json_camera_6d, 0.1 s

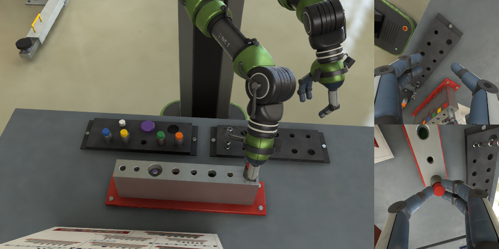R 154 101 816, 3 54 84, 21 -83 52, 11, tips 0 -13 145, 12 16 146, -12 15 146. L 344 -55 921, 0 64 77, 43 69 -58, 50, tips 0 34 146, 12 -33 147, -12 -33 147. Base. Camera 861, 0 -64 -77
{"right": {"position": [0.154, 0.101, 0.816], "rotation": [-0.978, -0.159, 0.135, 0.207, -0.829, 0.520], "gripper": 0.011, "thumb": [0.000, -0.013, 0.145], "index": [0.012, 0.016, 0.146], "middle": [-0.012, 0.015, 0.146]}, "left": {"position": [0.344, -0.055, 0.921], "rotation": [0.902, -0.329, 0.279, 0.431, 0.693, -0.578], "gripper": 0.050, "thumb": [0.000, 0.034, 0.146], "index": [0.012, -0.033, 0.147], "middle": [-0.012, -0.033, 0.147]}, "base": [0.000, 0.000, 0.000]}

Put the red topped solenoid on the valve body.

{"right": {"position": [0.154, 0.106, 0.823], "rotation": [-0.978, -0.161, 0.135, 0.208, -0.829, 0.519], "gripper": 0.000, "thumb": [0.000, -0.001, 0.140], "index": [0.012, 0.005, 0.142], "middle": [-0.012, 0.005, 0.142]}, "left": {"position": [0.344, -0.054, 0.920], "rotation": [0.902, -0.330, 0.278, 0.431, 0.694, -0.577], "gripper": 0.050, "thumb": [0.000, 0.034, 0.146], "index": [0.012, -0.033, 0.146], "middle": [-0.012, -0.033, 0.147]}, "base": [0.000, 0.000, 0.000]}
